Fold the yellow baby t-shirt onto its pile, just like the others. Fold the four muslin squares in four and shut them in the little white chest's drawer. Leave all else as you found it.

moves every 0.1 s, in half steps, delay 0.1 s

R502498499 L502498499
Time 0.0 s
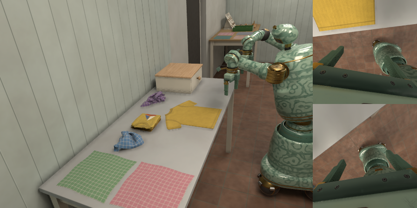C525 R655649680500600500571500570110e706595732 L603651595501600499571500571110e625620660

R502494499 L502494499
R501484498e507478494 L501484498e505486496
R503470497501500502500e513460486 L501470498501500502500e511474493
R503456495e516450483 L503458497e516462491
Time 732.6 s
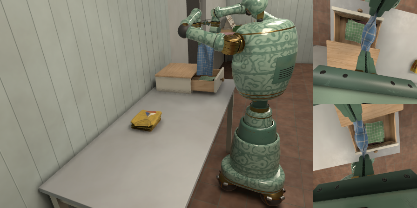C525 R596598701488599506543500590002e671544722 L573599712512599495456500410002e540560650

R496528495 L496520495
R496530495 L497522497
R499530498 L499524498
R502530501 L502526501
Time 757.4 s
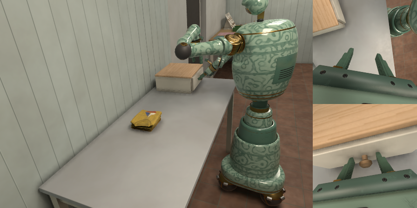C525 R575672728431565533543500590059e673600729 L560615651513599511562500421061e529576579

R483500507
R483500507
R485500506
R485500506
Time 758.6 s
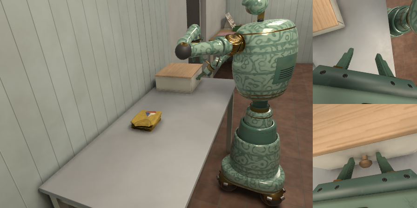C525 R572672730431565533543500590059e670600728 L560615651513599511562501421061e529576579

R496502501500500500500
R496500501
hold
hold
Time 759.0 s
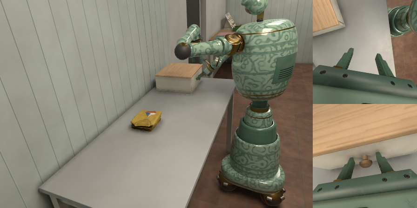C525 R572672730431565532543500590059e670599728 L560615651513599511562500421061e529575579

hold
hold
R511496495502498501500
R527494486
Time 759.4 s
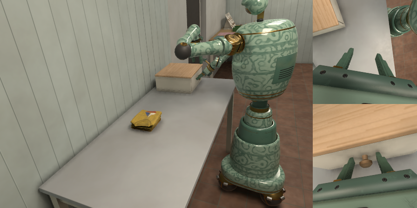C525 R573672730431565533543500591059e671599729 L560615651513599511562500421061e529575579

R542490480501498502500
R548486479
R552484480500500500500
R556480479499500496500
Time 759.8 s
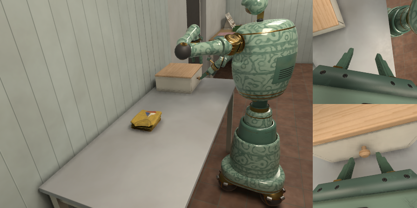C525 R582670725430564532542500591059e679600733 L560615652513599511562500421061e529575579

R557470482498502494500
R558462486496502493500
R558456491496500493500
R558452493498500492500e537450521
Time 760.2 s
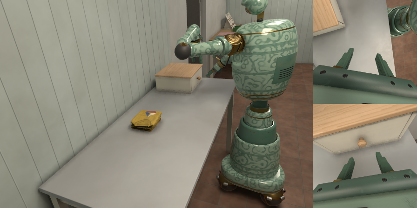C525 R594662722434568531543500591059e688594737 L560615652513599511562500421061e529575579

R558452493498500492500e536446519
R559452494495500491500
R557452497495500491500
R555454497496500493500
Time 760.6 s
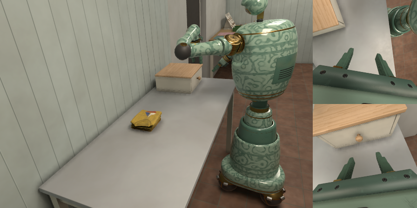C525 R607652720437572529542500591059e696583741 L560615652513599511562500421061e529576579

R551456498498500492500
R550456501498500492500
R546458502498500492500
R542462503496500493500e534450497
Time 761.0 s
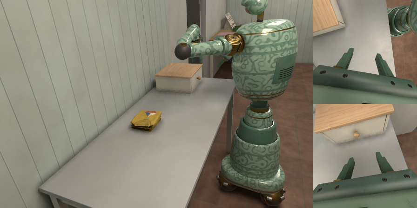C525 R617643720441576528542500591059e706574741 L560615652513599511562500421061e529576579

R536466505496502495500
R531470506498502494500
R518482504499500496500
hold
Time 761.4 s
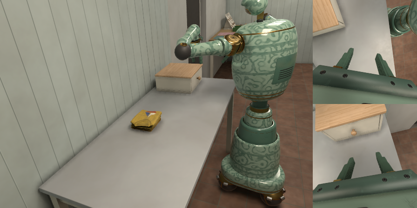C525 R623637721444578527543500590059e712566741 L560615652513599511562500421061e529576579

hold
R500500500
hold
hold
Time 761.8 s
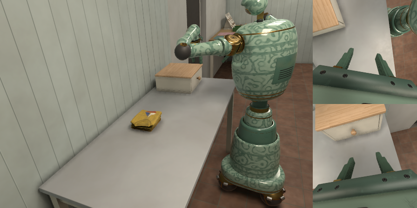C525 R623637721444578527543500590059e712566741 L560615652513599511562500421061e529576579

hold
hold
hold
hold
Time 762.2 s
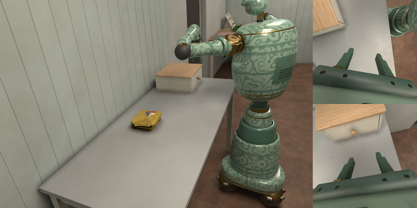C525 R623637721444578527543500590059e712566741 L560615652513599511562500421061e529576579

hold
hold
hold
hold
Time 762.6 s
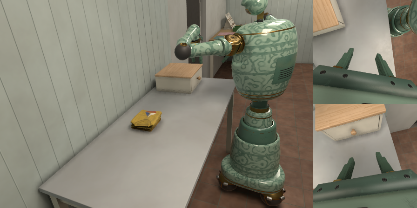C525 R623637721444578527543500590059e712566741 L560615652513599511562500421061e529576579

done
